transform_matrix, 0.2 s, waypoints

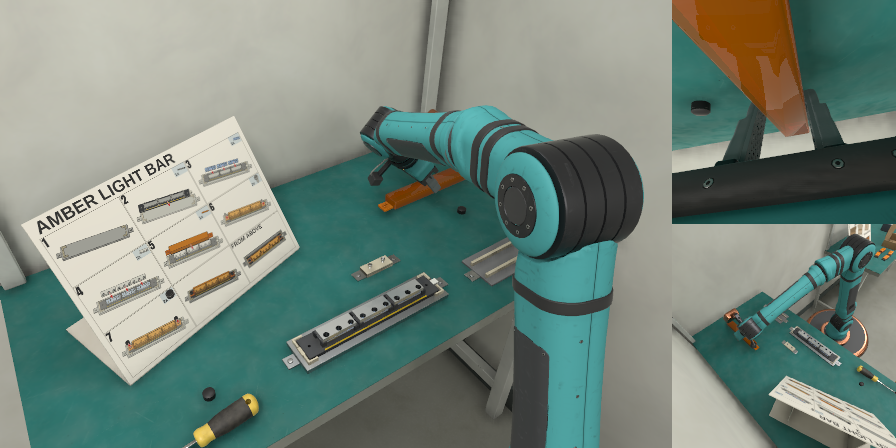R 704 -393 35, -5 -61 -79, 100 -8 0, 38. Camera 26 399 732, 62 -47 -63, -61 -79 -1
matrix: 0.059 0.997 -0.052 0.704 0.785 -0.078 -0.615 -0.393 -0.617 -0.005 -0.787 0.035; gripper: 0.038

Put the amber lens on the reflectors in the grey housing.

matrix: 0.058 0.997 -0.052 0.689 0.785 -0.078 -0.615 -0.368 -0.617 -0.005 -0.787 0.075; gripper: 0.000
